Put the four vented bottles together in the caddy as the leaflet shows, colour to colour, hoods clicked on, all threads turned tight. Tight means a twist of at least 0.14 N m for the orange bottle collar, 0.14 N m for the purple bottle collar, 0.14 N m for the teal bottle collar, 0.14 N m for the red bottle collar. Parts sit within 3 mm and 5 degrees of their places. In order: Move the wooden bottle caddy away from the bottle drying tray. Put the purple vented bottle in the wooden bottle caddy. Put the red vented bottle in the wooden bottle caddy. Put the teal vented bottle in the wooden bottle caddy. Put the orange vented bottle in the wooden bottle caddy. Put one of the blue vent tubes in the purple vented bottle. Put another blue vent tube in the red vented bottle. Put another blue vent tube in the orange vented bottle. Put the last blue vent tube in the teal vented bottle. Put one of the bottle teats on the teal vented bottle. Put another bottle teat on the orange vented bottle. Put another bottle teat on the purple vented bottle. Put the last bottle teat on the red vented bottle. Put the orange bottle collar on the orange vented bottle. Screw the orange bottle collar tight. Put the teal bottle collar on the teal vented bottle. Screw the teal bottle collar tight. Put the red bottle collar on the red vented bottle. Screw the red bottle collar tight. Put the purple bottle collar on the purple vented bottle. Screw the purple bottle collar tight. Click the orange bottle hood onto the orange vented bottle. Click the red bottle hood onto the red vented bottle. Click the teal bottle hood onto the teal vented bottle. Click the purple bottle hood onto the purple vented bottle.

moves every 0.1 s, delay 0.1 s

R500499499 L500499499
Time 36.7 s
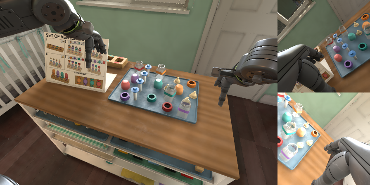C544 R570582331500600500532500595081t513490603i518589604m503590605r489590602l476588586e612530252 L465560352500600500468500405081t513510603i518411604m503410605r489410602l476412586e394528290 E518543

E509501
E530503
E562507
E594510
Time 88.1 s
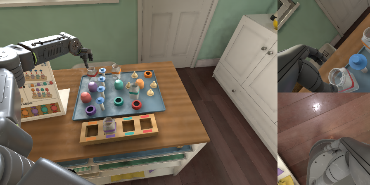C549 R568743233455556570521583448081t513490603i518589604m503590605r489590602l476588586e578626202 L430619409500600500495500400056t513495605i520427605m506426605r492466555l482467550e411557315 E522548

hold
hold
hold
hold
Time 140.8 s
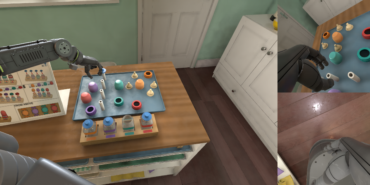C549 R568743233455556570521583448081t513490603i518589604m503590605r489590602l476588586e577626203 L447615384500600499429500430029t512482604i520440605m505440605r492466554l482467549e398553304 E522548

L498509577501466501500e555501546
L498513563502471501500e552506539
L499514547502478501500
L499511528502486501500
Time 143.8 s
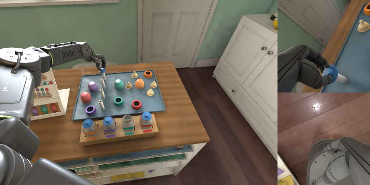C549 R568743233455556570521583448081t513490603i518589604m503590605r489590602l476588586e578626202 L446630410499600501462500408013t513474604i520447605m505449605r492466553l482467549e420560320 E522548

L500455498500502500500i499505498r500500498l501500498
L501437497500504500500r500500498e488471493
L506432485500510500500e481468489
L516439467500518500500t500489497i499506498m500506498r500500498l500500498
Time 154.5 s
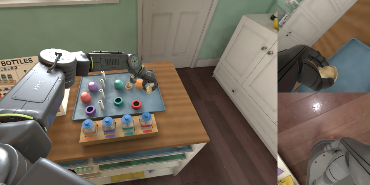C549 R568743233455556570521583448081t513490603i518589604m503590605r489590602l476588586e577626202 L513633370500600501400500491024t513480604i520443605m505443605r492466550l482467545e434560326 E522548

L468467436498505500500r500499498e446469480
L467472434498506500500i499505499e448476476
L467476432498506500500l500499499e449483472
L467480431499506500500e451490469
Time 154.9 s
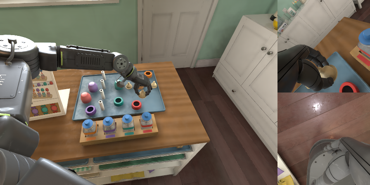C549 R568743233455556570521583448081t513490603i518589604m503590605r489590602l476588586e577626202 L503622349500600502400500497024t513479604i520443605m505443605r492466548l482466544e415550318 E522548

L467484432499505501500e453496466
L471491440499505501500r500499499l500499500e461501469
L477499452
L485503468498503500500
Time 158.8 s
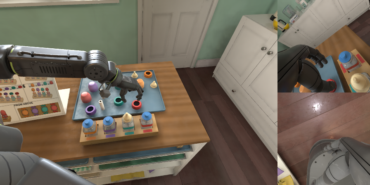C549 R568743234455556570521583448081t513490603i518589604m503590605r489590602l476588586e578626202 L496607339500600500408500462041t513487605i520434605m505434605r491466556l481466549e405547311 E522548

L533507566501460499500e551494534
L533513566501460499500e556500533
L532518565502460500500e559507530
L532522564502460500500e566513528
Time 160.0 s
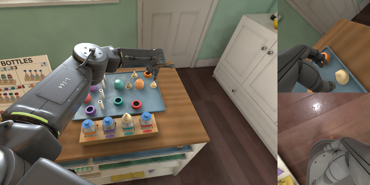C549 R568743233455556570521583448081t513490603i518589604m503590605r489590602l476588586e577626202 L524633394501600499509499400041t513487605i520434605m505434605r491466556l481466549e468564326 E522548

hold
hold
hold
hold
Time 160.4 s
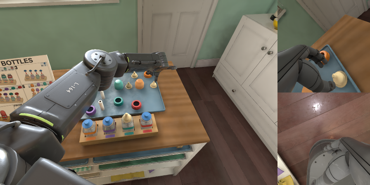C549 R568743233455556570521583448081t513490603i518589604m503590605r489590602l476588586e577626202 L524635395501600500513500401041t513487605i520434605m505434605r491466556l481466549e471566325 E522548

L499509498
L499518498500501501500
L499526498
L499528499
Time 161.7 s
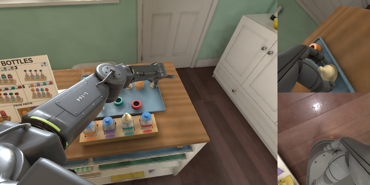C549 R568743233455556570521583448081t513490603i518589604m503590605r489590602l476588586e577626202 L524648395500600500513500401039t513487605i520435605m505435605r491466556l481466549e477575321 E522548

Lt500488500i500512500m500512500
Lt500489500i500511500m500511500
Lt500497499i499500499m500500499
Lt501492497i499500499m500500498r500500498l500500498
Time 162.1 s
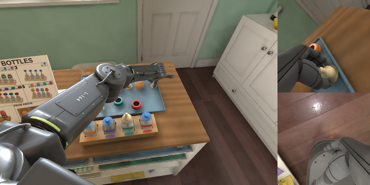C549 R568743233455556570521583448081t513490603i518589604m503590605r489590602l476588586e577626202 L524648395500600500513500401025t512481606i521444606m505444606r491466556l482467550e477575322 E522548

Lt502487496i499502498m500502497
Lt501489497i499504499r500500497l501500498
L498491497500503500500t501489497i499508498m500507498l501499498
L496477495500507500500t501490498r500500498e477478512
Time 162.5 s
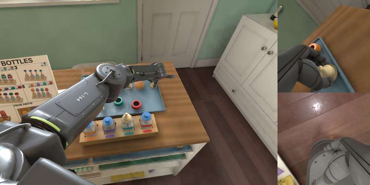C549 R568743233455556570521583448081t513490603i518589604m503590605r489590602l476588586e577626202 L524648395500600500512500401024t513478604i520442605m505442605r491466553l482467548e476575322 E522548

L487463488500515500500r500500498l500500498e452464519
L475455476500522500500t501489498r500500498l500500498e428454518
L463453463499528500500e411453511
L455456453499532499500t501488497i499505499r500500498l500500498e405458501
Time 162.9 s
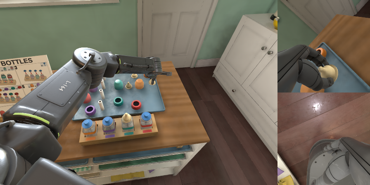C549 R568743233455555570521583448081t513490603i518589604m503590605r489590602l476588586e577626202 L518635389499600501490501400024t513479605i520443605m505443605r491466551l482466545e455561328 E522548

L450461447498533499500e407465489
L448467444498534500500e411472479
L447471443498534500500i499506499r500499498l500499499e415479470
L446474442498534500500e419485462
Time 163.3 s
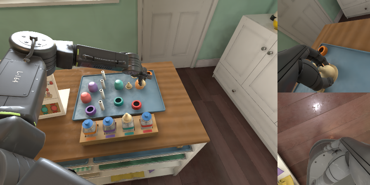C549 R568743233455556570521583448081t513490603i518589604m503590605r489590602l476588586e577626202 L501623371500600501453501411024t513479604i520443605m505443605r492466549l482466544e425551323 E522548

L446477442499534500500e424490455
L446479441499534500500e428499448
L446481441499534500500e433510441
L446482441498535500500
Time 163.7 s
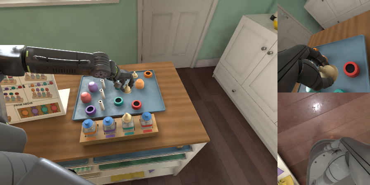C549 R568743233455556570521583448081t513490603i518589604m503590605r489590602l476588586e578626202 L482616353500600501423500436024t513479604i520443605m505443605r492465548l482466543e400550307 E522548

L445484441498535500500
L446486441499535500500
L446489441499534499500
L447492442499534499500
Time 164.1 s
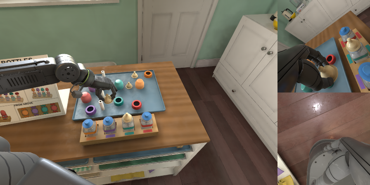C549 R568743233455556570521583448081t513490603i518589604m503590605r489590602l476588586e578626202 L464611334500600501405500470024t513479604i520443605m505443605r492465548l482466543e383558283 E522548

L452496447499531500500
L461501457499526500500e490519453
L473504471499519500500e495513470
L486504484
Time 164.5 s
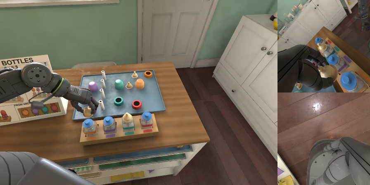C549 R568743234455556570521583448081t513490603i518589604m503590605r489590602l476588586e578626203 L450611319501600501400501500024t513479604i520443605m505443605r492465548l482466543e378564266 E522548

L494502493
hold
L500500499499501501500
hold
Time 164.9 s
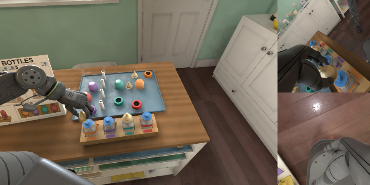C549 R568743234455556570521583448081t513490603i518589604m503590605r489590602l476588586e578626203 L448612317500600500400500505024t513479604i520443605m505443605r492465548l482466543e378565264 E522548

L500499499
L500499499
L500500499
L500505500498500499500
L500511501497500498500
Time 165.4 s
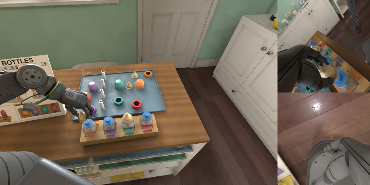C549 R568743234455556570521583448081t513490603i518589604m503590605r489590602l476588586e578626203 L448612317500600500400500505024t513479604i520443605m505443605r492465548l482466543e378564265 E522548

L500521501
L500528500
L500528499
L500522499
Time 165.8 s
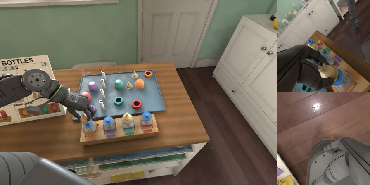C549 R568743234455556570521583448081t513490603i518589604m503590605r489590602l476588586e578626203 L448619317502600497400502505024t513479604i520443605m505443605r492465548l482466543e378564267 E522548

L500513499500499500500
hold
hold
L501500499
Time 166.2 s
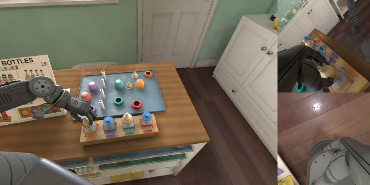C549 R568743234455556570521583448081t513490603i518589604m503590605r489590602l476588586e578626203 L448624317502600497400502504024t513479604i520443605m505443605r492465548l482466543e379563267 E522548

hold
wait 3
L501500500
hold
hold
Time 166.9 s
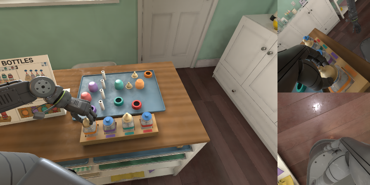C549 R568743234455556570521583448081t513490603i518589604m503590605r489590602l476588586e578626203 L448624318502600497400502504024t513479604i520443605m505443605r492465548l482466543e379563268 E522548

L501499499
hold
hold
hold
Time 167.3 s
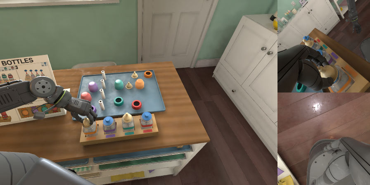C549 R568743234455556570521583448081t513490603i518589604m503590605r489590602l476588586e578626203 L448624317502600497400502504024t513479604i520443605m505443605r492465548l482466543e379563268 E522548

Lt501494499i500504499m500503500
Lt500499500i500501500m500501500
Lt500501500i500499500m500499500
Lt500501500i500498500m500498500
Lt500502500i500497500m500498500
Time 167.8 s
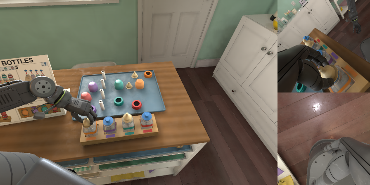C549 R568743234455556570521583448081t513490603i518589604m503590605r489590602l476588586e578626203 L448624317502600497400502504027t512481605i521442606m505441605r492465548l482466543e379563268 E522548

Lt500502500i500497500m500497500
Lt500506500i499493500m500494500r500500502l500501502
Lr500501503l500501503
Li500496500
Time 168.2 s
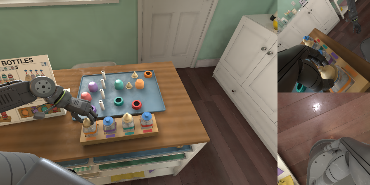C549 R568743234455556570521583448081t513490603i518589604m503590605r489590602l476588586e578626203 L448624317502600497400502504036t512485605i520436606m506437605r492465549l482466544e379563268 E522548

Lr500501505l501501504
Lr500500504
Ll501500503
hold
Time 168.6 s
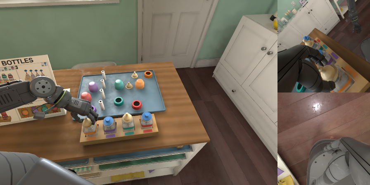C549 R568743234455556570521583448081t513490603i518589604m503590605r489590602l476588586e578626203 L448624317502600497400502504040t512487605i520434606m506434605r492466554l482467549e379563268 E522548

Lr500500501l500500501
L501492500
L501479500500499500500r500500501
L505469509500494500500e500501500
L514465526500487500500e503497516
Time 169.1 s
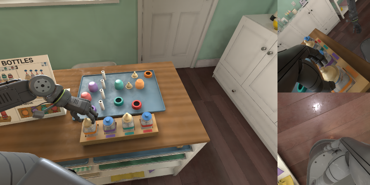C549 R568743233455556570521583448081t513490603i518589604m503590605r489590602l476588586e578626203 L449620318502600497400502503040t512487605i520434606m506434605r492466555l482467550e379563267 E522548

L523470544501481500500
L529481557501478501500
L532492563501477501500
L534501566501476500500
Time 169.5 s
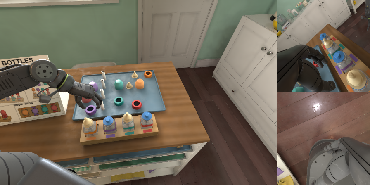C549 R568743234455556570521583448081t513490603i518589604m503590605r489590602l476588586e578626203 L456611332501600497402501483040t512487605i520434606m506434605r492466555l482467550e383558282 E522548

L535507566502476500500
L534511566502476500500e537480556
L534514565502476500500e541482554
L533517565502476501500e546486552
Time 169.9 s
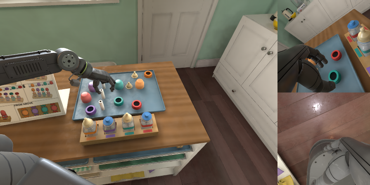C549 R568743233455556570521583448081t513490603i518589604m503590605r489590602l476588586e578626203 L467614355501600497410500456041t512487605i520434606m506434605r492466555l482467550e394551301 E522548

L533521564503476501500e551491549
L532524563503476501500e554500545
L531528560503476501500e556509541
L529533556502477501500e558515536
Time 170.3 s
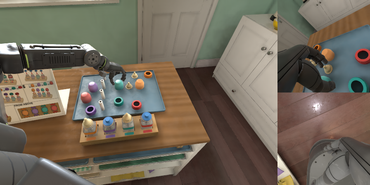C549 R568743233455556570521583448081t513490603i518589604m503590605r489590602l476588586e578626202 L478621376501600498425499434041t512487605i520434606m506434605r492466555l482467550e412550316 E522548

L525535547502479501500
L517534534502483500500
L510527520502488500500
L504517509
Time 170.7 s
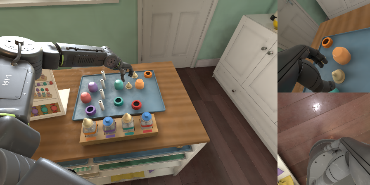C549 R568743233455556570521583448081t513490603i518589604m503590605r489590602l476588586e577626202 L486632391500600499442499418041t512487605i520434606m506434605r492466556l482467550e427556324 E522548

hold
hold
hold
hold
